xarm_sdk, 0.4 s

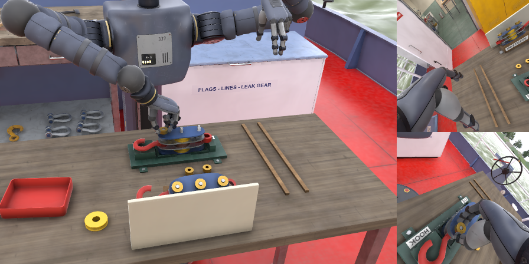R 411 -58 96, 0 0 -100, -24 97 0, 19, tips 15 29 124, 24 63 125, 6 63 125, -10 40 63, -21 39 57. L 405 273 331, 0 0 -100, -100 0 0, 96, tips 15 12 123, 23 -106 124, 6 -106 125, -10 -40 66, -21 -39 60. Base. Camera 1387 -341 734, -78 32 -54, 35 93 4
right.set_servo_cartesian([411.1, -57.6, 96.1, 179.9, -0.1, -166.2])
right.set_gripper_position(172)
right.move_thumb(15.2, 28.7, 124.0)
right.move_index(23.5, 63.0, 125.4)
right.move_middle(6.3, 63.3, 125.2)
right.move_ring(-9.7, 40.0, 62.9)
right.move_little(-21.2, 39.5, 57.0)
left.set_servo_cartesian([404.8, 273.4, 331.4, -180.0, 0.0, -90.0])
left.set_gripper_position(850)
left.move_thumb(15.1, 12.3, 123.0)
left.move_index(23.2, -105.6, 124.3)
left.move_middle(6.1, -106.2, 125.3)
left.move_ring(-9.8, -40.3, 66.4)
left.move_little(-21.5, -38.5, 59.8)
base.move(0.0, 0.0, 0.0)

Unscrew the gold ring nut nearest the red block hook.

right.set_servo_cartesian([410.7, -57.1, 95.9, 179.9, 0.0, -121.5])
right.set_gripper_position(44)
right.move_thumb(15.9, 38.4, 121.4)
right.move_index(22.7, 57.6, 123.7)
right.move_middle(5.7, 58.2, 123.2)
right.move_ring(-9.7, 40.0, 59.4)
right.move_little(-20.5, 40.4, 54.0)
left.set_servo_cartesian([405.3, 273.4, 331.2, -180.0, 0.0, -90.0])
left.move_thumb(15.0, 12.0, 123.1)
left.move_index(23.1, -105.7, 124.2)
left.move_middle(6.2, -106.2, 125.3)
left.move_ring(-9.8, -40.5, 66.4)
left.move_little(-21.3, -38.5, 59.7)
